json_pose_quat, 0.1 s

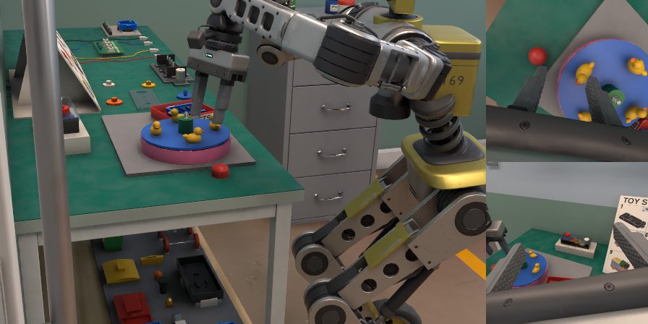R 420 -110 300, 77 64 -7, 63 -74 22, 110. L 446 240 106, 19 16 -97, 67 -74 1, 50. Base. Camera 458 1466 514, -6 -92 -38, -100 5 3
{"right": {"position": [0.420, -0.110, 0.300], "rotation": [0.160, -0.657, -0.321, -0.663], "gripper": 0.110}, "left": {"position": [0.446, 0.240, 0.106], "rotation": [0.039, -0.926, -0.356, -0.118], "gripper": 0.050}, "base": [0.000, 0.000, 0.000]}

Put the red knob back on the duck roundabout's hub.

{"right": {"position": [0.420, -0.109, 0.300]}, "left": {"position": [0.433, 0.263, 0.105], "rotation": [0.027, -0.867, -0.495, -0.049]}}
